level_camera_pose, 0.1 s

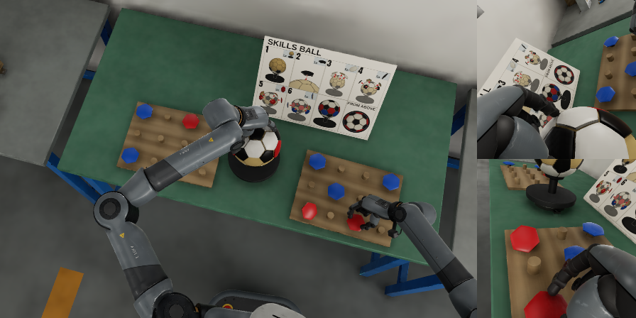R 384 1506 311, -30 91 -28, -59 5 80, 21, tips 16 21 124, 26 71 125, 6 45 64, -14 43 56. L 52 1308 534, -1 100 2, -91 0 -42, 67, tips 18 10 123, 29 -103 124, 6 -44 75, -13 -40 67. Base. Camera 2334, 0 95 33, 100 0 0
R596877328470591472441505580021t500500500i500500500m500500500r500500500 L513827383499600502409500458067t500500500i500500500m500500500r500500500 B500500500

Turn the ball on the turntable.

R596877328470591472441505580006t501508499i499491498r500499500 L513828384500600501401500488052t499494501i499506501m500500499
